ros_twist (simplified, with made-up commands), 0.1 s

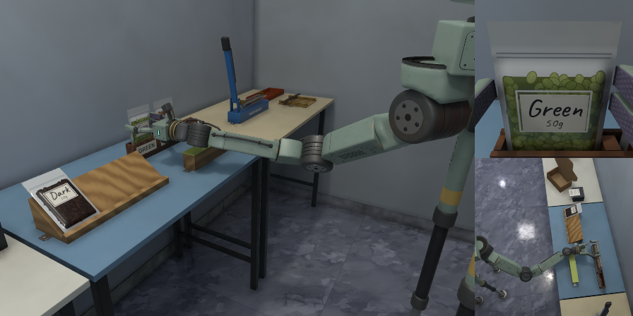R 1045 -193 125, 98 -21 0, -21 -98 0, 104. Base. Camera 377 769 484, 29 -87 -40, -95 -32 0

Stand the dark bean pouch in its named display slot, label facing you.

twist: {linear: {x: 0.008, y: -0.006, z: 0.002}, angular: {x: 0.00, y: 0.00, z: 0.00}}
gripper: {position: 0.111}
cmd_vel: {linear: {x: 0.000, y: 0.000}, angular: {z: 0.00}}
